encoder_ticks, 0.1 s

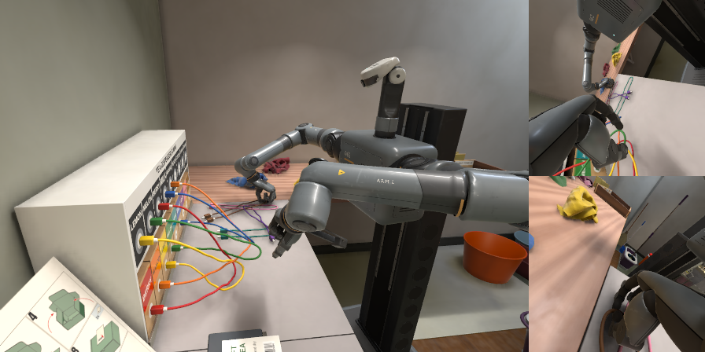R joints -3 89 -14 117 109 -102 -135, 314 -402 4, 0 1 -100, -95 32 1, 0, tips 18 36 108, 24 52 109, 6 44 65, -13 42 58. L joints 70 101 -62 124 146 -57 -94, 462 209 178, 33 -26 -91, 40 91 -12, 12, tips 16 -27 123, 25 -66 125, 6 -43 75, -13 -40 67. Torso joints 554. Base. Camera 654 765 567, -26 -91 -33, -96 27 1
2018,3059,1887,3375,3287,892,508,0,18,36,108,24,52,109,6,44,65,-13,42,58,2841,3193,1339,3464,3711,1403,982,12,16,-27,123,25,-66,125,6,-43,75,-13,-40,67,554,0,0,2048

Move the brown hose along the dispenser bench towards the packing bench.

2008,3086,1916,3383,3320,886,510,0,18,40,106,23,48,107,6,44,66,-13,42,58,2841,3193,1339,3464,3712,1403,981,12,16,-27,123,25,-67,125,6,-43,75,-13,-40,67,554,0,0,2048
